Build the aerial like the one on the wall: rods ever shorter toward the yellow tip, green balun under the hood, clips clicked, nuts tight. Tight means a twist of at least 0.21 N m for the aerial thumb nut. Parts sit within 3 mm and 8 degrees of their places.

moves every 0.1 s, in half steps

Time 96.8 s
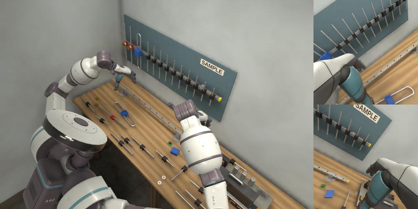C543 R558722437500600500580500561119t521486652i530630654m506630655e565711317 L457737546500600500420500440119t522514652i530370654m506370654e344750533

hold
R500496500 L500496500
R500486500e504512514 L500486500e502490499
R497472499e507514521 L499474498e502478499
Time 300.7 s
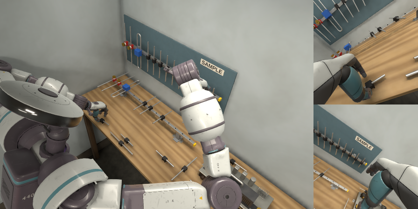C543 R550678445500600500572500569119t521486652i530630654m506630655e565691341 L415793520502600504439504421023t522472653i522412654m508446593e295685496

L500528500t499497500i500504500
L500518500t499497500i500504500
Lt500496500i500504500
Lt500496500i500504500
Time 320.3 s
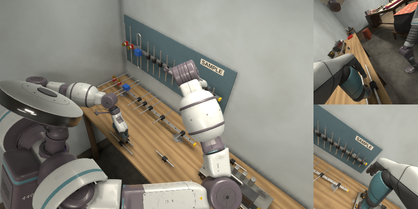C543 R550678445500600500572500569119t521486652i530630654m506630655e565691340 L457787474501600501431500572020t521470653i523414655m509446592e330722511

L502542499
L501528502
L500518500
L499510498
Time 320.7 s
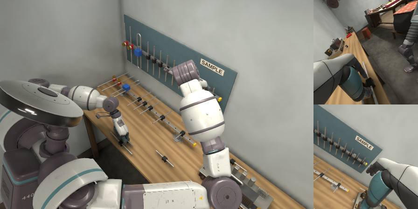C543 R550678445500600500572500569119t521486652i530630654m506630655e565691340 L457794474500600500431500572020t521470653i523414655m509446592e331725510

L500504500
hold
L500502500
Lt500499500
Li500501500
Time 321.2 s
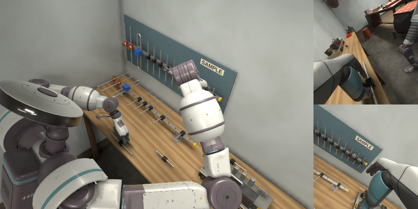C543 R550678445500600500572500569119t521486652i530630654m506630655e565691340 L457795474500600500431500572020t521470653i523414655m509446592e331725510

Lt500496500i500504500
Lt500496500
Lt500496500i500504500
Lt500496500i500504500
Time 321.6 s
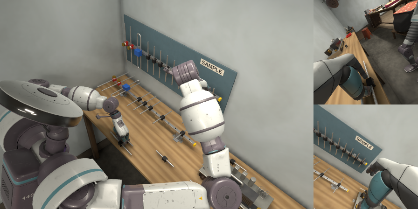C543 R550678445500600500572500569119t521486652i530630654m506630655e565691340 L457795474500600500431500572014t521466653i523418655m509446592e331725510

Li500504500
Lt500497500i500505500
Lt500499500i500502500
Lt501495499i501505499m500500499
Lt501491497i501508497m500501496
Lt501490497i502509497
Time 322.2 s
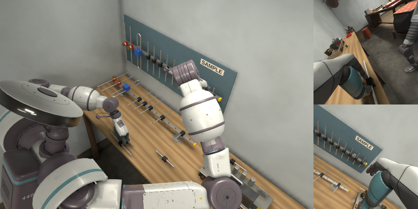C543 R550678445500600500572500569119t521486652i530630654m506630655e565691340 L457795473500600500431500572010t521464653i523421655m509446592e331725510

Li501509498m500500496
Lt500495499i500505499m500500496
Li500504499m500500496
Lt500496500m500500496
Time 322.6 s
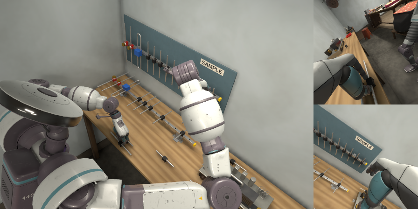C543 R550678445500600500572500569119t521486652i530630654m506630655e565691340 L457795474500600500431500572010t521464653i523421655m509446585e331725510

Lm500499497
hold
hold
L499502503
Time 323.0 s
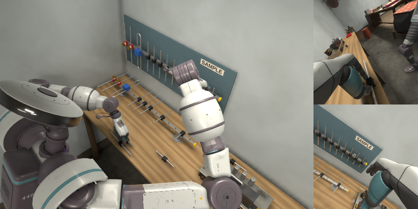C543 R550678445500600500572500569119t521486652i530630654m506630655e565691340 L457795474500600500431500572010t521464653i523421655m509446583e331725510

L489502511
L477502523
L466502534t501495499i501506499
L464502537t501493498i501507498m500499499
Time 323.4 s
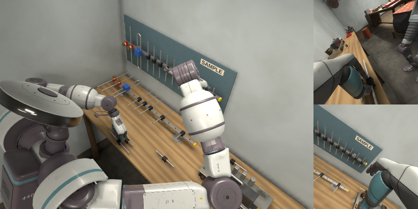C543 R550678445500600500572500569119t521486652i530630654m506630655e565691340 L453795478500600500431500572010t521464653i523421655m509445583e327722509

L462502540t501492498i501508498m500499497
L462502540t501492498i501509498
L462502540t501491498i501510498m500500498
L462502538i502511497
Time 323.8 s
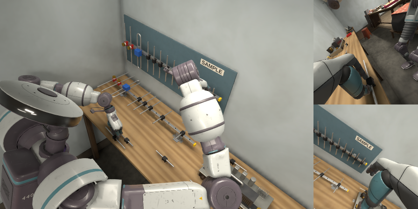C543 R550678445500600500572500569119t521486652i530630654m506630655e565691340 L445795486501600500431500572010t521463653i523421655m509445580e320716508

L468502533t501490497m500500499
L475502528
L487502514
hold
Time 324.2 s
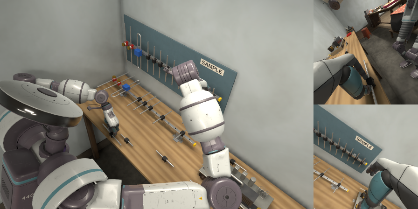C543 R550678445500600500572500569119t521486652i530630654m506630655e565691340 L439795492501600500431500572010t521463653i524422655m509445579e316713506

Lt501492498i501508498
Lt501491498i501509498
Lt501492498i501507498
Lt500497499i500503499
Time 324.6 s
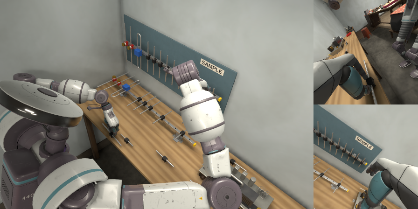C543 R550678445500600500572500569119t521486652i530630654m506630655e565691340 L439795491500600500431500572010t521463653i524421655m509445579e316713506

Lt500501500i500500499
Li500499500
Lt500501500
Lt500501500i500499500
Lt500503500i500498500
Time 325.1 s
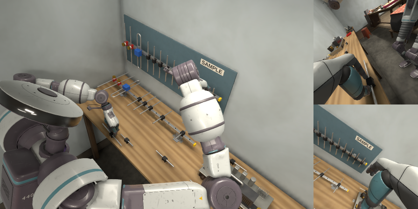C543 R550678445500600500572500569119t521486652i530630654m506630655e565691340 L439795491500600500431500572013t521465653i523419655m509445579e316713506

Lt500506500i499495500m500501504
Lm500501508
Lm500502509
Lt501501500m499500508
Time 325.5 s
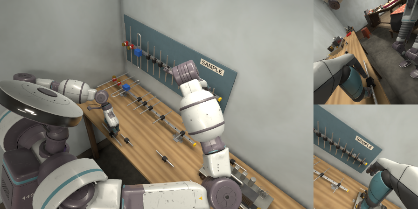C543 R550678445500600500572500569119t521486652i530630654m506630655e565691340 L439795491500600500431500572020t521470653i522414655m509446586e316713506

Lm500500503
Lm500500503
Lm500500503
hold
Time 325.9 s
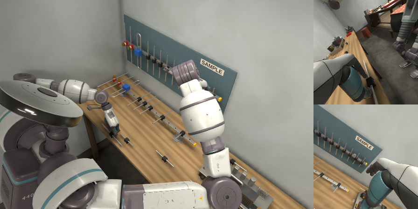C543 R550678445500600500572500569119t521486652i530630654m506630655e565691340 L439795491500600500431500572020t522471653i522414655m509447591e316713506

Lt500502500i500497500
L498494501t500504501i500496500m500499501
L498486501
L500466500500496500500t500502500i499498500e494478502
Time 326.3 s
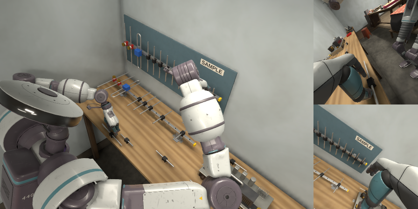C543 R550678445500600500572500569119t521486652i530630654m506630655e565691340 L439794492500600500431500572026t521474653i522410655m509446593e315712506

L502454499500490500500
L500462500499470498500
L497484497499450498500
L497494497499442498500
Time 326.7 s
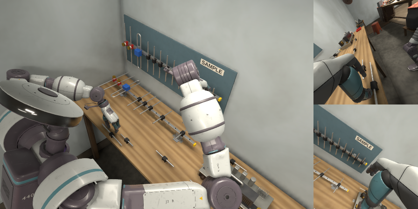C543 R550678445500600500572500569119t521486652i530630654m506630655e565691340 L439787491501600500414500552026t521474653i522410655m509446593e310705505

L497496497499440498500
L497498497498440496500
L498498496500442496500
L498498496501446497500
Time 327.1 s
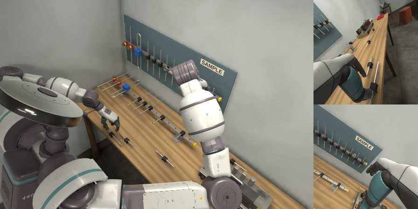C543 R550678445500600500572500569119t521486652i530630654m506630655e565691340 L439786491502600500401502517026t521474653i522410655m509446593e304699502

L497498497501448497500
L497500497501446497500
L497498497501444497500
L498498496501442497500
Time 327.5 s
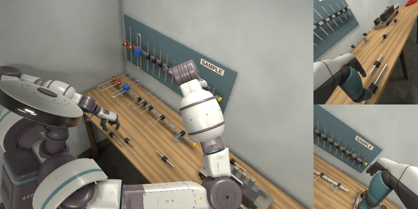C543 R550678445500600500572500569119t521486652i530630654m506630655e565691340 L438785490503600501404503473026t521474653i522410655m509446593e302698500

L498496496504440498500
L498500496504442498500
L497508497502448499500
L497512499502462499500
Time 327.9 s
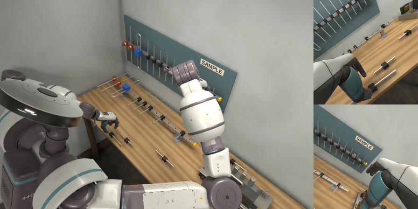C543 R550678445500600500572500569119t521486652i530630654m506630655e565691340 L437786490504600502422504438026t521474653i522410655m509446593e305705501

hold
L499502498503496501500
hold
L500502500
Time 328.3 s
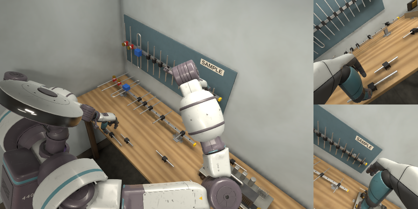C543 R550678445500600500572500569119t521486652i530630654m506630655e565691340 L437787489503600504425505435026t521474653i522410655m509446593e306708502

L500512500t500497500i500503500e505502502
L500534500t500495500i501505500e507512501
L500546500500498500500i501505500e509522501
L499546498t500496500i501505500
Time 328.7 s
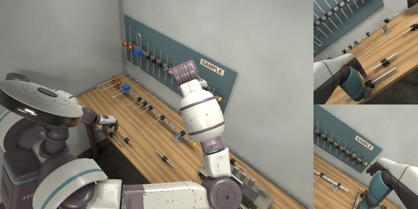C543 R550678445500600500572500569119t521486652i530630654m506630655e565691340 L437794489503600504425505434019t522470653i523414655m509446593e307710502

L500530500500500500500t500497500i500505500
L500514500t500497500i500505500
Lt500497500i500505500
Lt500496500i501505500
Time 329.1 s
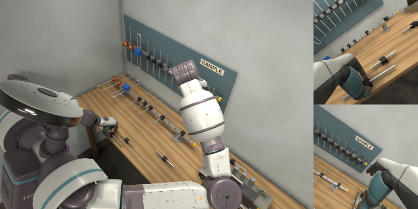C543 R550678445500600500572500569119t521486652i530630654m506630655e565691340 L437797489503600504425505434013t522466653i523421655m509446593e308712502

Lt500496500i501505500
Lt500496500i501505500
Lt500495499i501506499m500500499
Lt502480494i503520493m500500496
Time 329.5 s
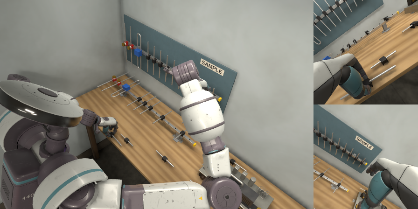C543 R550678445500600500572500569119t521486652i530630654m506630655e565691340 L437796489503600504425505434009t522464653i524424655m509445593e308712502

L500492500t504466487i506533485
L500474500t505461483i507537481m500500496
L501458513500506500500t505460483i508539481m500500496
L503450538501518502500m500500496
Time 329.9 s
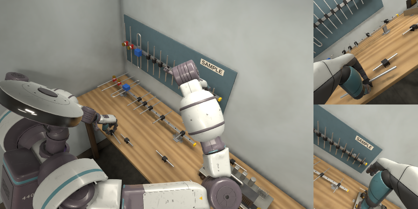C543 R550678445500600500572500569119t521486652i530630654m506630655e565691340 L437790491503600504423505437007t521462653i524425655m509445587e307709502

L506450565502528504500m500500496
L508456586503538503500m500500496
L512462595503544501500
L515466593503546501500m500500496
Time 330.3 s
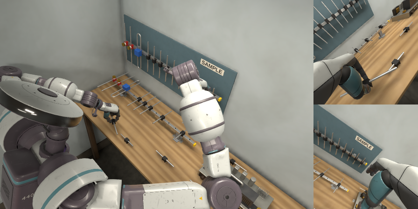C543 R550678445500600500572500569119t521486652i530630654m506630655e565691340 L439782506501600506410504457007t520462653i524425655m509445583e303698501

L520468589504546500500
L522472584504546500500
L527476580504546500500t507461483m500499498
L531478578506546500500
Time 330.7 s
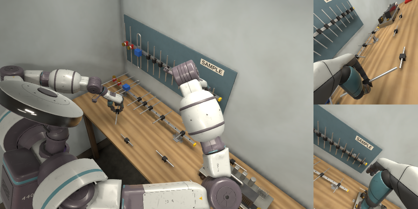C543 R550678445500600500572500569119t521486652i530630654m506630655e565691340 L444776525503600508401504489007t520462653i524425655m509445580e306699503

L533480579506546498500
L535482579506548498500e557536528
L540482581506550500500e570544531
L543482582506550500500e584548534
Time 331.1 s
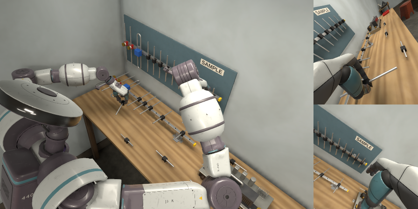C543 R550678445500600500572500569119t521486652i530630654m506630655e565691340 L453771544508599511404505529007t520462653i524425655m509444579e317707509

L543486582506550498500e593548535
L544484588506548498500
L544488588506544500500
L541496582506538500500
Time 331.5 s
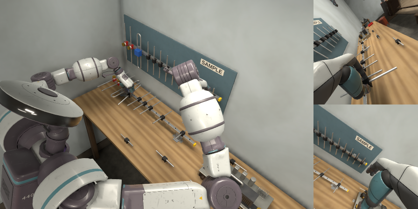C543 R550678445500600500572500569119t521486652i530630654m506630655e565691340 L462768562514598510420506559007t520462653i524425655m509444579e339716516

R502500499 L537510571504532498500
L525526548504522500500
L513538525504512500500
L502528510
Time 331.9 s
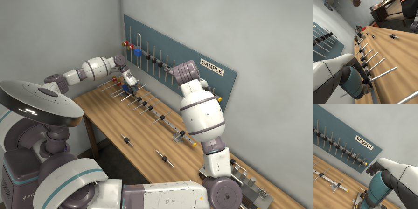C543 R550678445500600500572500569119t521486652i530630654m506630655e565691340 L467774571517598509429506570007t520462653i524425655m509444579e356721518

hold
hold
L499500498501500502500t508461483
L500502500
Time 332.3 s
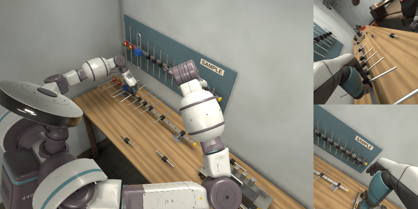C543 R550678445500600500572500569119t521486652i530630654m506630655e565691340 L467774571516598510429505570007t521462653i524425655m509444579e356721518

hold
hold
L497504499504498498500
L495508498505494496500e477496497
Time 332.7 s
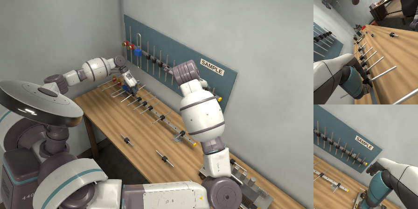C543 R550678445500600500572500569119t521486652i530630654m506630655e565691340 L467775571517598511428504570007t521462653i524425655m509444579e356722518

L496512500505494496500
L497510499
L502512499
L507506506
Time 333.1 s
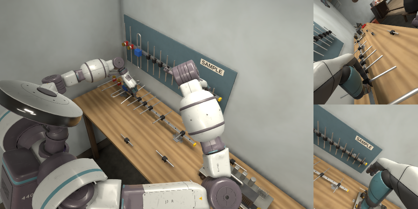C543 R550678445500600500572500569119t521486652i530630654m506630655e565691340 L467777571518598513427504568007t521462653i524425655m509444579e353722517

L508502510495500504500
L508500510488500512500
L510502509484500518500
L510502509481500521500
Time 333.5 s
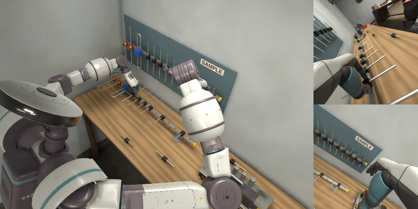C543 R550678445500600500572500569119t521486652i530630654m506630655e565691340 L468778573509600504427504568007t522462653i524425655m509444579e362721519

L509504505484500518500
L503508503491500510500
L500508500
L497510499
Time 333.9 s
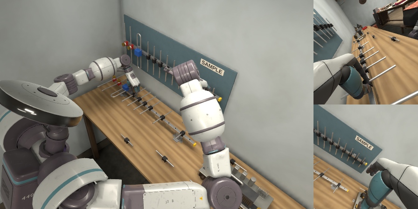C543 R550678445500600500572500569119t521486652i530630654m506630655e565691340 L468778573503600498426504568007t522462653i524425655m509444579e370721519

L497514499
L500518500
L500522500
L500526500
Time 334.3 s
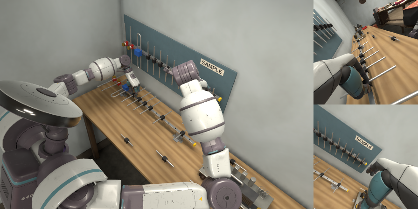C543 R550678445500600500572500569119t521486652i530630654m506630655e565691340 L468779573503600499426503568007t522462653i524425655m509444579e370721519

L498532501t505461484
L498536501
L501538502
L501542502
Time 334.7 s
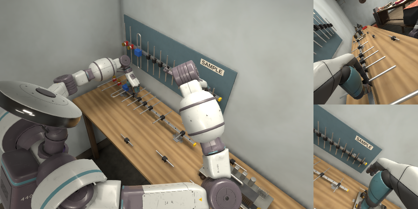C543 R549678444500600500572500569119t521486652i530630654m506630655e565691340 L468779573503600499426503567007t521462653i524425655m509444579e370722519

R503504507 L501506502
hold
hold
hold
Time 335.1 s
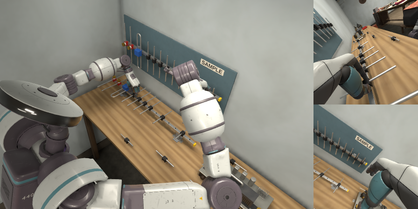C543 R550679445500600500572500569119t521486652i530630654m506630655e565691340 L468779573503600498426503568007t522462653i524425655m509444579e370722519

hold
hold
Rm500499500
Ri497500500m500482500
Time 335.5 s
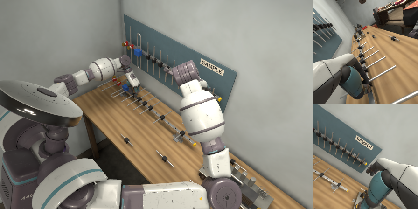C543 R550678445500600500572500569119t521486652i530630654m506629655e565691340 L468779573503600498426503568007t522462653i524425655m509444579e370722519

Ri494500500m500450485
Ri493500499m502434457
Ri495500499m503449443
Rm503477458
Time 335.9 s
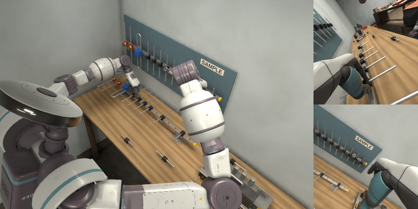C543 R550678445500600500572500569086t521486652i522629653m508557604e565691340 L468779573503600498426503568007t521462653i524425655m509444579e370722519

Rm501494481
Rm500499494
hold
Rt500501500i499493502 Lt503466487i506534485
R504518494t500504501i500488502e503492471 L500506500t501485496i502515495
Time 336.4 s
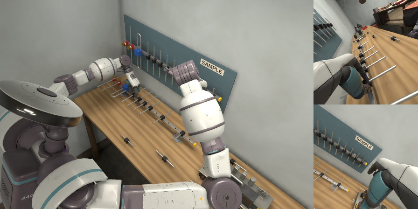C543 R550678445500600500572500569084t522487652i522628653m508555593e565691340 L468779573503600498426503568007t521462653i524425655m509444579e370722519

R511540485t500507501i500486501e505482439 L500504500t500501500i499500500
R517558473t500509501i500488500e505488418 L500502500i499500500
R518570466t500510500i500490500e501510419 L500502500i500500499
R519580464502498499500t500511500i500490500e497532421 L500498500t500500499i500500499
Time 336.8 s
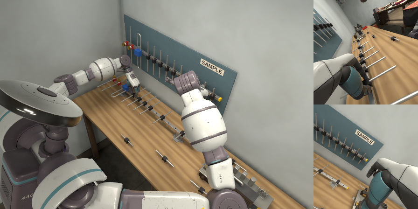C543 R552687441501600499572500569068t522495653i522612654m508555593e566690326 L468779573503600498426503568010t521464653i523423655m509444579e370721519

R521586463t500511500i500490500e493542422 L500494500t500501500i500499500
R522588460t500511500i500490500e490542424 L500470500t500505500i499494500m500500502
R522586458t500511500i500490500e486544426 L498444501502498499500t500507500i499492500m500501506
R521588457t499511500i500490500e483548425 L486436488502482499500t500504500i499494500m500504507
